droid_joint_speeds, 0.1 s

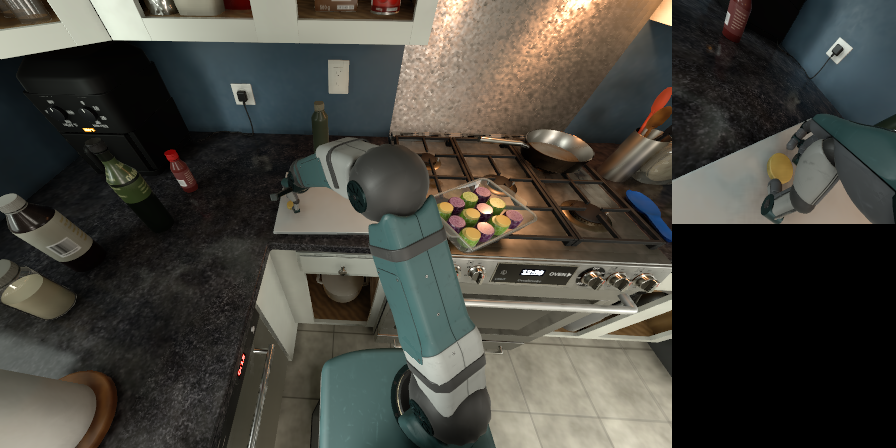R joints -29 35 93 15 6, 612 325 935, -3 5 -100, 91 41 0, 32, tips 16 15 108, 16 79 109, 6 44 74. Torso joints 592. Base. Head 0 50. Camera 17 173 1539, 64 0 -77, 0 -100 0

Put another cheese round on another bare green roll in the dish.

[0.01, 0.10, 0.00, -0.10, 0.00, 0.67, 0.000, 0.000, 0.000, 0.000, 0.000, 0.000, 0.000, 0.000, 0.000, 0.000, 0.000, 0.000, 0.00, 0.00, 0.00]
